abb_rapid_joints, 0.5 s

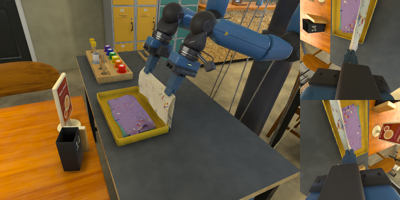R joints -23 5 102 -8 -86 -69, 518 -67 179, 38 0 -92, 92 1 38, 2. L joints -17 3 105 -7 -86 -73, 516 107 180, 38 1 -92, -92 -1 -38, 2. Torso joints 802. Base. Camera 821 586 509, -37 -75 -54, -91 41 5
T_ROB_R: MoveAbsJ [-22.8,4.9,102.2,-8.4,-86.1,-68.5], vmax, fine, tool0;
T_ROB_R: g_MoveTo 2.2;
T_ROB_L: MoveAbsJ [-17.4,2.7,105.0,-6.9,-86.3,-72.7], vmax, fine, tool0;
T_ROB_L: g_MoveTo 2.4;
Set_torso [801.7];
Set_base [0.0,0.0,0.0];

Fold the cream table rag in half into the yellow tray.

T_ROB_R: MoveAbsJ [-14.3,8.6,94.8,-6.8,-75.8,-76.1], vmax, fine, tool0;
T_ROB_R: g_MoveTo 0.0;
T_ROB_L: MoveAbsJ [-21.6,11.1,91.5,-10.6,-76.5,-67.7], vmax, fine, tool0;
T_ROB_L: g_MoveTo 3.8;
Set_base [0.0,0.1,0.0];
